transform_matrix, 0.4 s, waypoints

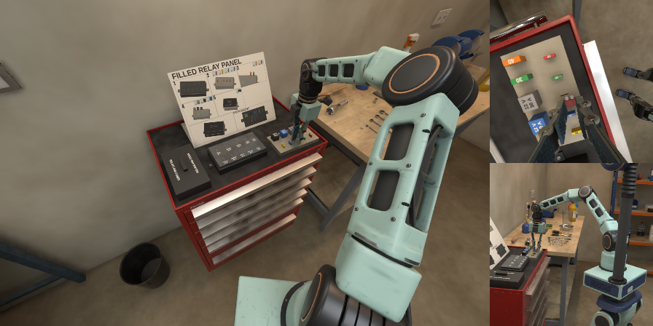R 633 -11 52, 1 1 -100, -87 -49 -1, 18. Camera -2 142 609, 65 6 -76, 9 -100 0
matrix: 0.492 -0.871 0.013 0.633 -0.871 -0.492 0.007 -0.011 0.000 -0.015 -1.000 0.052; gripper: 0.018

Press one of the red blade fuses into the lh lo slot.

matrix: 0.659 -0.752 0.011 0.633 -0.752 -0.659 0.009 -0.015 0.001 -0.015 -1.000 0.064; gripper: 0.000
